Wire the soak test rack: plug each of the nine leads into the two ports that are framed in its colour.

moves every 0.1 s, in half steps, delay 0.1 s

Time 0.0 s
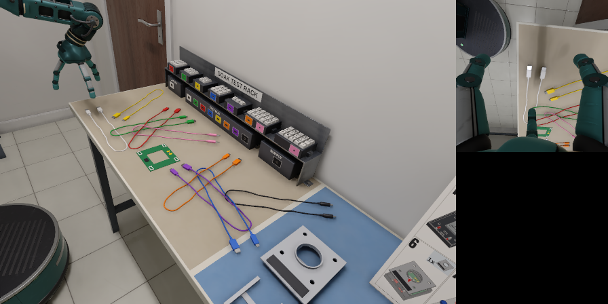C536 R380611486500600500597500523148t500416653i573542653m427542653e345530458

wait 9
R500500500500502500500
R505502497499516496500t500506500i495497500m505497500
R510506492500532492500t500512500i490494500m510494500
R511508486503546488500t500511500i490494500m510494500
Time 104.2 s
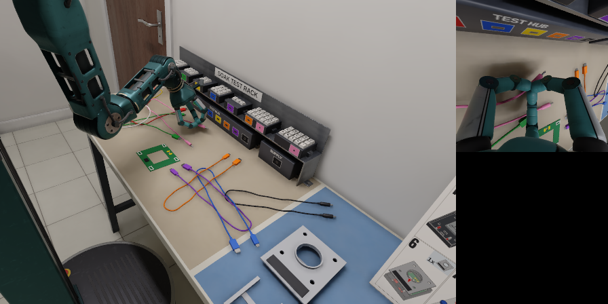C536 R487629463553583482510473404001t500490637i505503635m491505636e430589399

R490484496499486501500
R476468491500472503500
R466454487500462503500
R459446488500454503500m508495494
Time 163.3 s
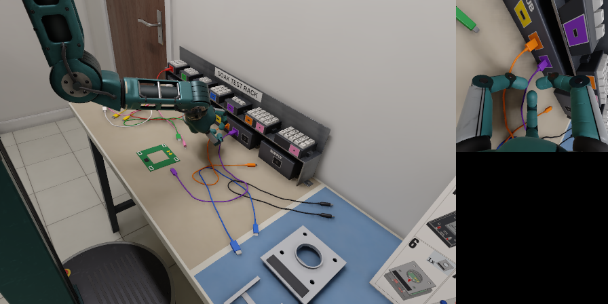C536 R505623444556570543581463455017t500483636i514508637m486508636e428558388

hold
hold
hold
R515492484500506500500
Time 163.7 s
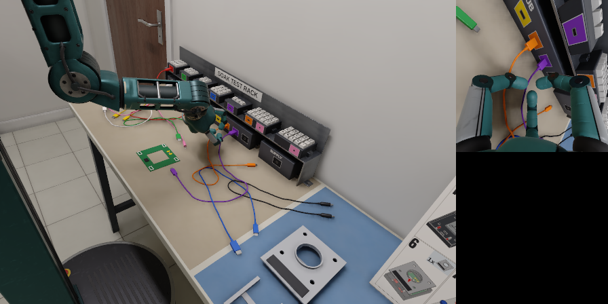C536 R505623444556570543581463455017t500483636i514508637m486508636e427558388

R532482464500512503500
R548474447499518504500
R559468435499522504500
R564466431499524507500
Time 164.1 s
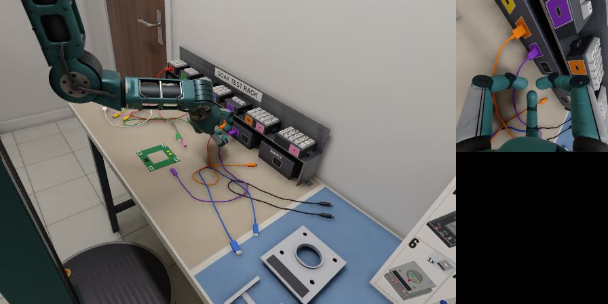C536 R511619437558571539578464449017t500483636i514508637m486508636e429558388

R564466431499524507500
R564466431499524504500
R564466431499524504500
R564466431499524504500
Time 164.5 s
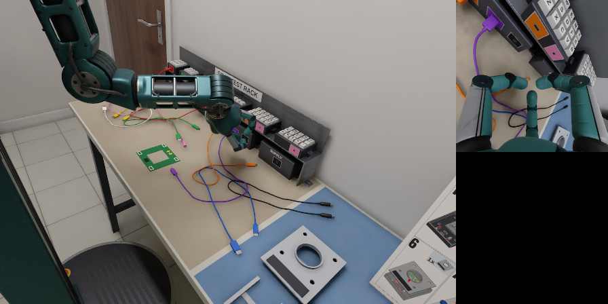C536 R525612421561574528569467436017t500483636i514508637m486508636e437557388

R564466431497524506500
R564466431497524506500
R564466431499524504500
R561468431499522504500
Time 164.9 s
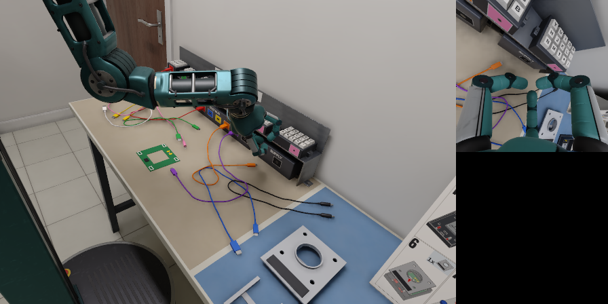C536 R539604406562577516558469425017t500483636i514508637m486508636e447555385

R564466431499522504500
R564466431497524506500
R562466432497524506500
R555470439499520504500
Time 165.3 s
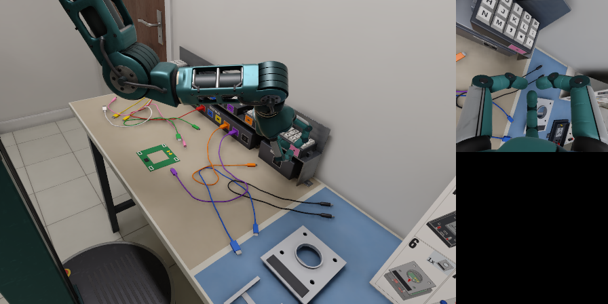C536 R552597390561579505546470416017t500483636i514508637m486508636e460550381

R546474450500516503500
R533480463500514503500
R525486474499510501500
R512492487
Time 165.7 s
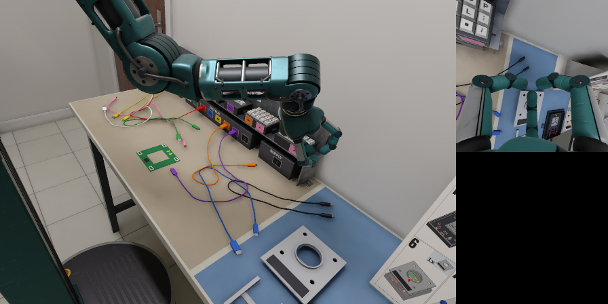C536 R563592379558581497535471411017t500483636i514508637m486508636e470544377

hold
R500500500500500500500
hold
hold
hold
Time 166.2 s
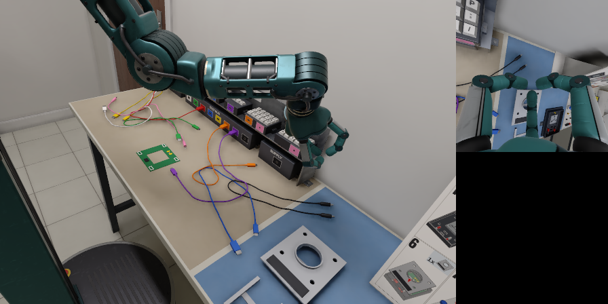C536 R564591377558581495534471410017t500483636i514508637m486508636e472542377

R500506500e500508500
R500520500e500520500
R499532501e500532500
R500542500e500538500
R500552500e500542500
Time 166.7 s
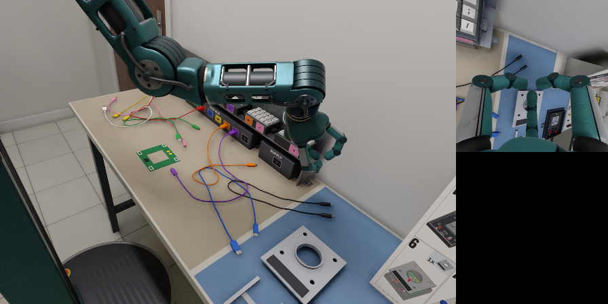C536 R564595377558581495534471410017t500483636i514508637m486508636e472546377

R500548500e500542500
R500542500e500542500
R500542500e500542500
R500542500e500542500
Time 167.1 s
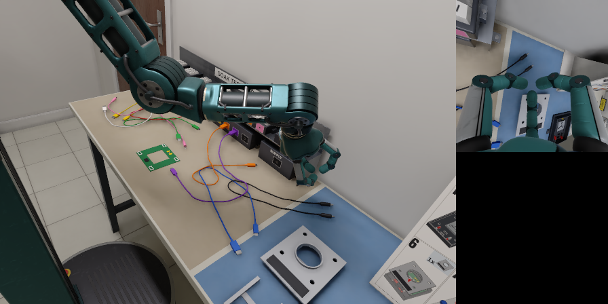C536 R564605377558581495534471410017t500483636i514508637m486508636e472555377

R500540500e500542500
R500540500e500542500
R500540500e500542500
R499540501e500542500
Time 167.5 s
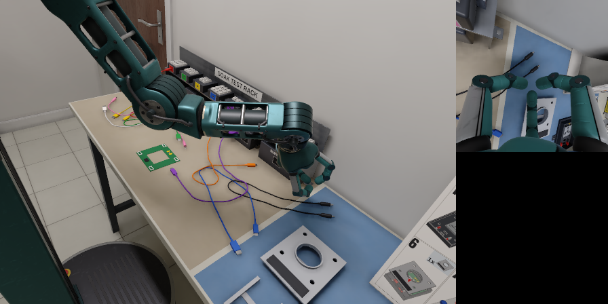C536 R564615377558581495534471410017t500483636i514508637m486508636e472564377

R499540501e500540500
R500540500e500540500
R500534500e500540500
R500522500e501536501
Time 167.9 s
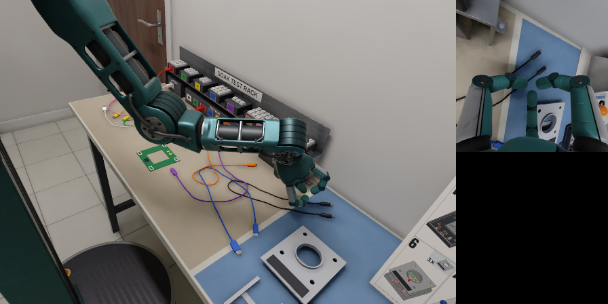C536 R564624377558581495534471410017t500483636i514508637m486508636e472573377

R500510500
hold
hold
hold
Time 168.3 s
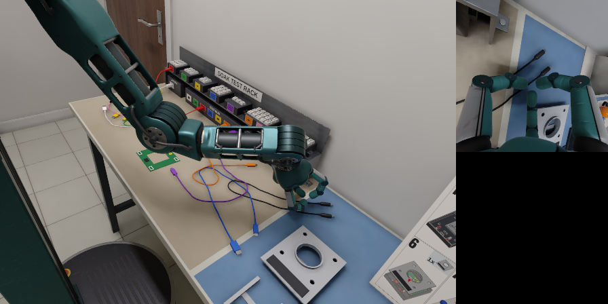C536 R564626377558581495534471410017t500483636i514508637m486508636e472578377

hold
R510504504t500501499i499499499
R520508508t500504498i495497497m504498498
R533512512500502500500t500501500i499499500m501500500
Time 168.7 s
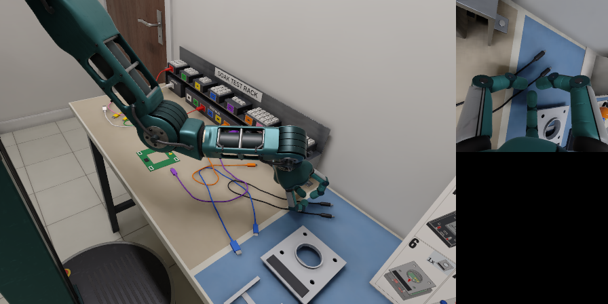C536 R566627377558581495534471410016t500484636i514508636m486508636e473577377

R543516513t500503499i496498498m504498498
R547516515t500500501i501501501m500500501
R543516513t500502499i497499499m503498499
R531516511t500499501i502501501m499501501
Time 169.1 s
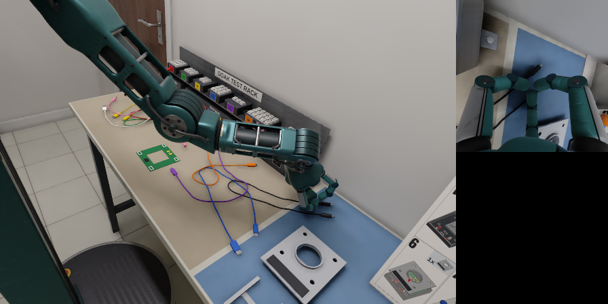C536 R575630380558581495533471410010t500486636i511506635m488507635e481571377

R517516505500502500500i502501501
R506516503t500499501
R501514501500500500500
R499510501m500500501
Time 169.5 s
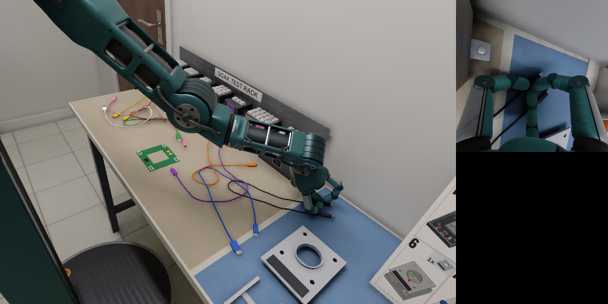C536 R578634381558581494532471410012t500486636i512507636m488507636e487564377

hold
hold
Rt500505500i496498500m504498500
R500506500
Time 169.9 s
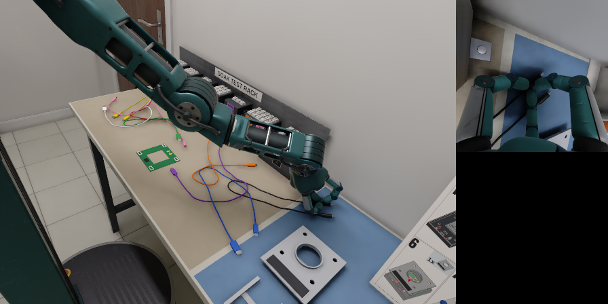C536 R578634381558581494532471410012t500486636i512507636m488507636e488563377

Rt500505500i496498500m504498500
Rt500499500i496498500m500500501
Rt500502498i498499498m503498498
Rt500506496i494497496m507496495
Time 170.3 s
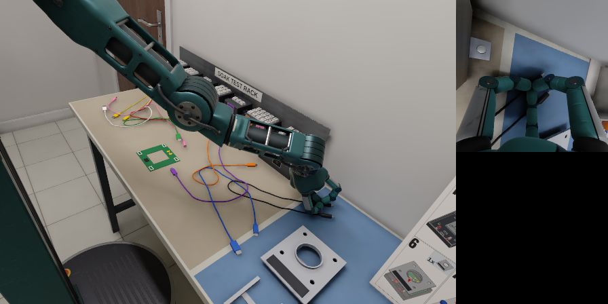C536 R578634381558581494532471410005t500489637i508505636m490506637e488563377

Rt500509494i491495493m511494492
hold
hold
R500504503t500508495m510494492
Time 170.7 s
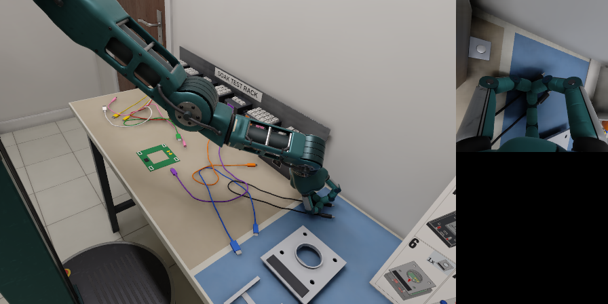C536 R578634381558581494532471410001t500491636i506503634m491505636e488563377

R499496501
R497488500
R494480494t500507495i494497496m509495493
R489476492t500506496i496498497m508496494
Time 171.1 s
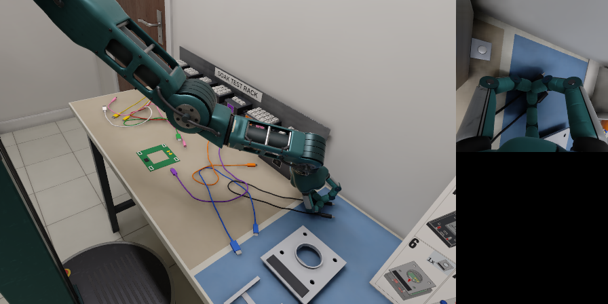C536 R578633381558582494532471410001t500491636i506503634m491505636e487564377

R489478492
R491486495
R496492496
R499498499
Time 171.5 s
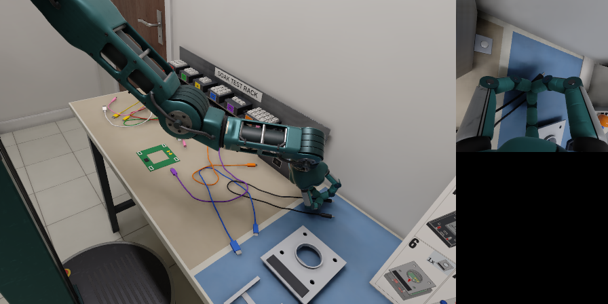C536 R576629380558581495532471410001t500491636i506503634m491505637e484568377

hold
hold
hold
R479486488500496503500
R454474475500492506500
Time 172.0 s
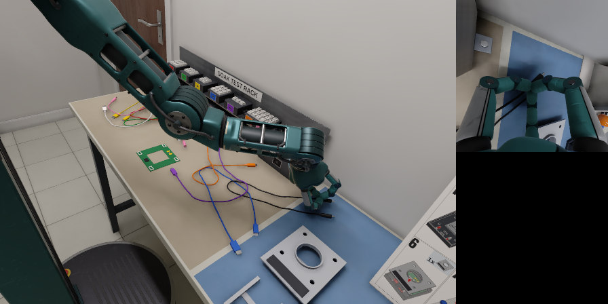C536 R575628379558582495533471410001t500491636i506503634m491505637e484568377

R427468472499486504500i495497497m508495494
R408466478499482499500t500507495i494497496m509495493
R395472491497478489500t500508495i493496495m510494492
R390480505495476482500t500508494m511494491
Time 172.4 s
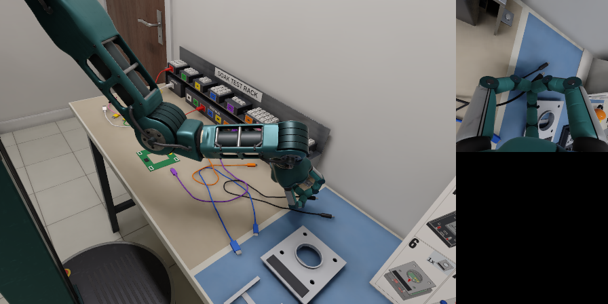C536 R559621374558582500542470414001t500491636i506503634m491505637e472577375

R389486515495474479500
R389488521494472477500
R393492530491468478500
R396496539488464478500
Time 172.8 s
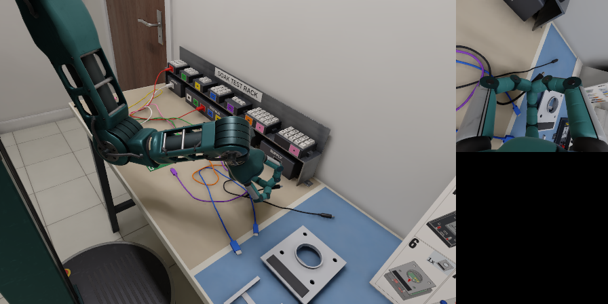C536 R535618378569572510553459426000t500491636i506503634m491505637e448590378

R401498549485462478500
R405502556484462479500
R415504568488464486500
R428504578493470493500t500507495i494497496m509495493
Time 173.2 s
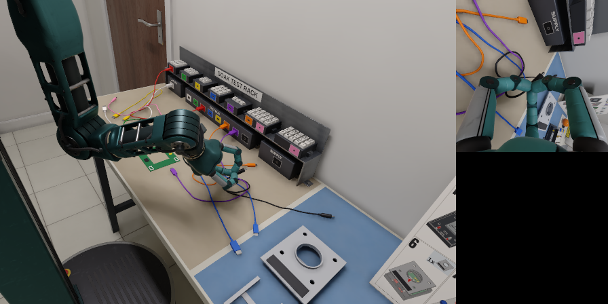C536 R514617389575562523563443448001t500491636i506503634m491505637e425594386

R451506592500478506500t500506496i495497497m508495494
R474508602505486518500
R492510606509492525500
R506514606510494527500t500507495i494496496m510494493
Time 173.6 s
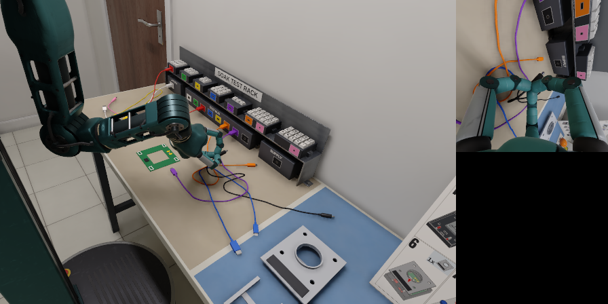C536 R504619410567566533573447457001t500491637i506503634m491505637e416593387

R528524601509496525500t500508495i493496495m511494492
R549530591506496523500t500509494i492496494m511494491
R557532574505498518500
R555530555505498513500
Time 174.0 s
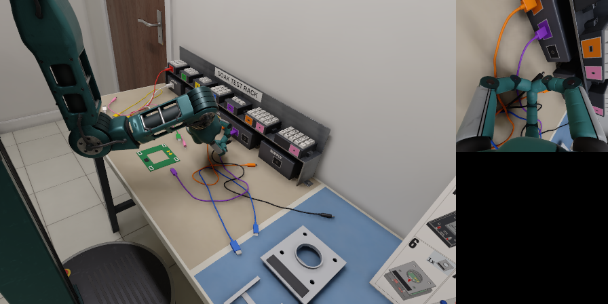C536 R510624431554575539582463457000t500491637i506503635m492505637e430593387

R545520540503498508500
R533510526
R517504514t500508494i494496495m510494492
Rt500507496i495497497m508495494
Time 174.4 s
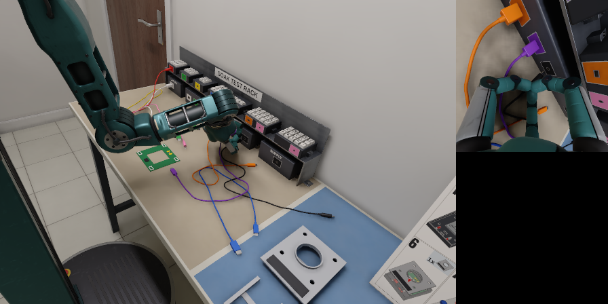C536 R519628439550577540585468458000t500491637i506503635m492505637e442591391

hold
Ri495497496
Rt500507495m509495493
R504498501503500497500
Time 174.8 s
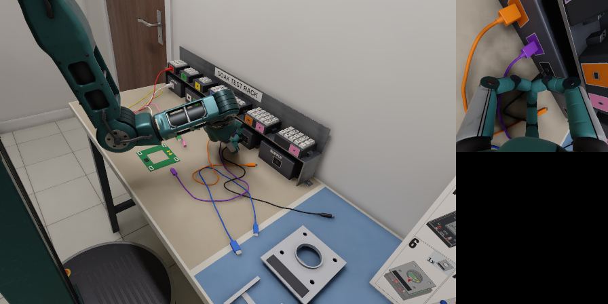C536 R519628439550577540585468458000t500491637i506503635m491505637e443591391

R506496503504500496500
R504498504
R506498506
R507500507
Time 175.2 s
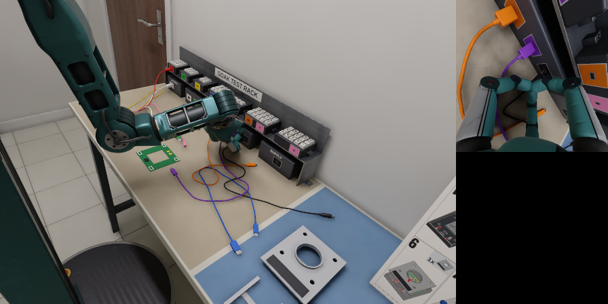C536 R520628440551575542584467457000t500491637i506503635m491505637e443591391

R507500504
hold
Ri494497496
R501500501
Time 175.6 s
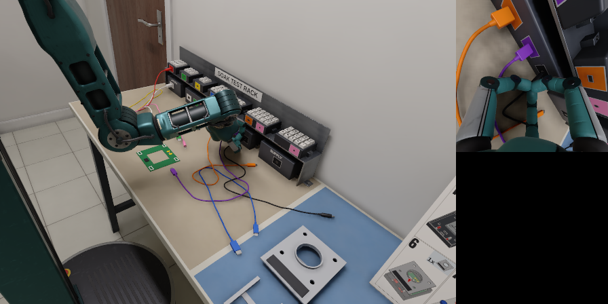C536 R521628440551575542584467457000t500491637i506503635m491505637e444591392

hold
R503500503t500509494i493496494m511494491
R507500507t500509493i492495493m512493490
R513498512
R517498514
R519498515
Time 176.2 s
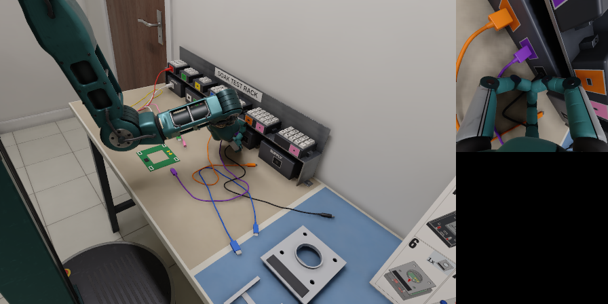C536 R522628441551576542584467457000t500491637i505503635m491505637e445591392

R522498518
R524496518
R524496518503500497500m512493491
R523496516
